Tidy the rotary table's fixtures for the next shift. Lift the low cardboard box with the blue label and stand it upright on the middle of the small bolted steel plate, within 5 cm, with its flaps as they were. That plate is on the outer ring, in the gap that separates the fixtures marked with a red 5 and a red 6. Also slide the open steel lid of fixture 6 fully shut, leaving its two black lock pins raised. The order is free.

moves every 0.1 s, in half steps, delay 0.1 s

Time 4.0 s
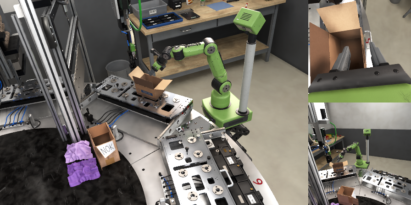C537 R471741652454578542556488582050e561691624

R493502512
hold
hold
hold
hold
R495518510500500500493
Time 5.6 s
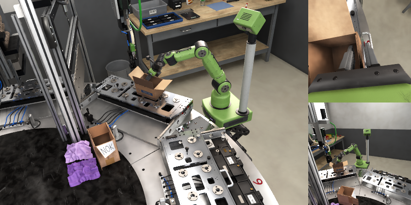C537 R466757659456579543557488581028e554694626

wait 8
R502496501
hold
hold
hold
Re500502487
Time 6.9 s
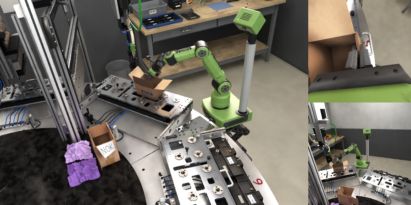C537 R467757659456579543557488581009e554694626

Re501504477
R502498501e501504475
Re501504475
Re498504473
Re496506474
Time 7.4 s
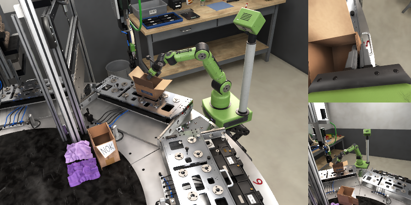C537 R467757659456579543557488581009e554695619

Re496508472
Re495510470
Re493512469
Re491514469
Re489516470
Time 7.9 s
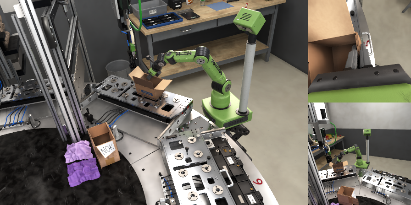C537 R467757659456579543557488581009e553697613

Re487518470
Re483520472
Re481522472
Re480526475
R504498505496496501500e481520487
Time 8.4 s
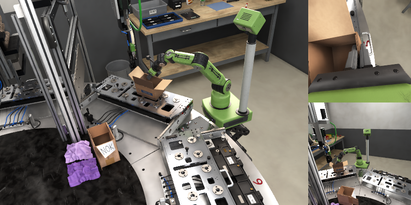C537 R467757659456579543557488581009e549702605

R507502510483488505500e493496519
R518502520478484509500
R543492531485486506500
R559476522494486502500
R563454488500480500500
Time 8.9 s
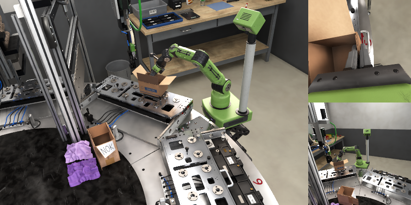C537 R474755663448581528547500588009e553698609

R561448451499476498500
R552466422499476498500
R543486406499474498500
R539494399499472498500
R541496398499472498500
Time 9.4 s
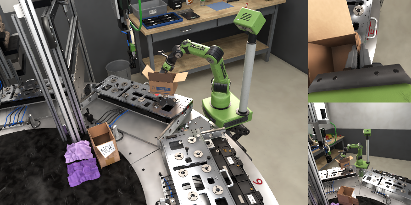C537 R486748645443581516527500596009e570693605

R543498400500470500500
R545498399500468500500
R547498398499468498500
R548502400499468498500
R548504402500468500500
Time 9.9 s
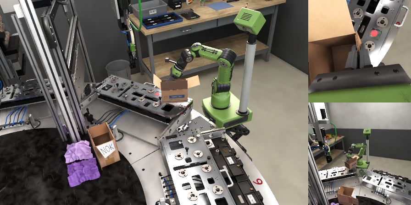C537 R500748615441581498496500600009e589696593

R550504402500468500500
R552504401499466498500
R553506403499466498500
R551508406499466498500
R552508408498466501500
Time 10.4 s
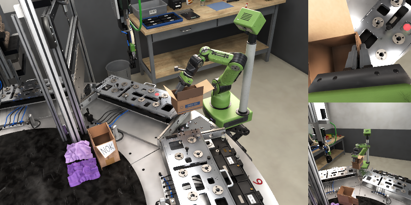C537 R512749591444581482469499595009e600699589

R547508419498470501500e527518484
R537506441499476498500e514516483
R519502472
hold
hold
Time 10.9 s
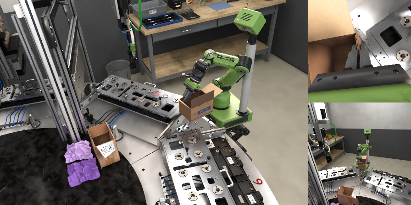C537 R521751575449581471450500587009e607703586

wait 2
R501498502
R499498502
hold
R499498504
hold
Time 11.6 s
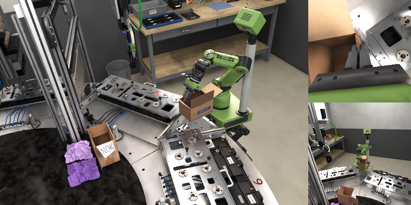C537 R521751575449581471450500587009e607702586

hold
R502530501498504501500
R502564499498508501500
R502586499498506501500
R501594502498504501500
R501588504
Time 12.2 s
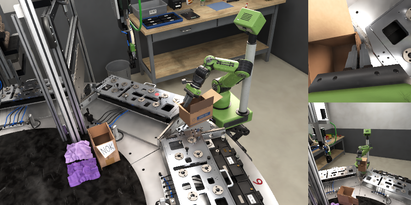C537 R521763574448581472454501589009e607707580

R501576504
R503552503e485510486
R503532503e491498498
R502520501e495492506
R501516502e497490511
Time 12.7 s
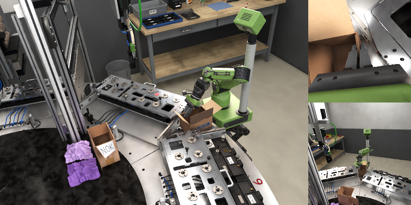C537 R521782575447580472454501589009e602712574

R501508502
hold
hold
R502502501500500500518
hold
hold
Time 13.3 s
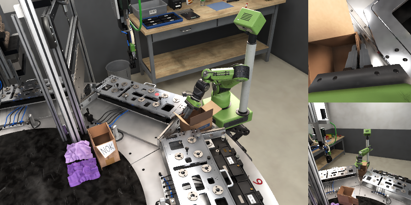C537 R521784575448581472455501589009e602710576

hold
R501492502
R501464502
R501430502
R501406498498496501500
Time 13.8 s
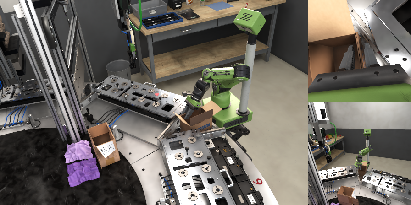C537 R521781574448581472454501589027e604709577

R500396487498494501500e522474539
R502394472498492501500e510492514
R505402455499488502500e502500499
R515428431497486503500e500506492
R523452410494484502500e502512487
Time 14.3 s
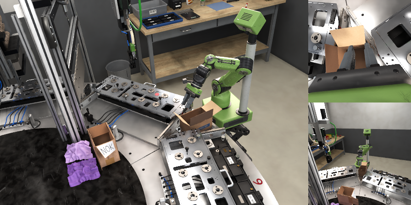C537 R522755568449580468449502586027e609704585

R528474396494482502500e503516482
R529488393495482504500e502520479
R531496393495482504500e503518482
R532500390494482502500e502508491
R535504392494480502500e499502496
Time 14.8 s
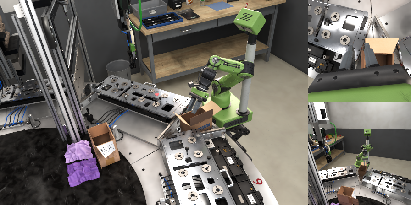C537 R530748538453577457435503576027e610708580

R537506393493476504500e496502495
R539510393491474505500
R539512393491472505500
R542516394491470505500
R544518395491466505500
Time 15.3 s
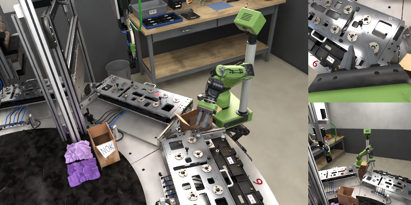C537 R539751512461573445421504562027e608710578

R544518395491466505500
R544520395491464505500
R547522398489464505500
R548522400489464505500
R548522400489462505500
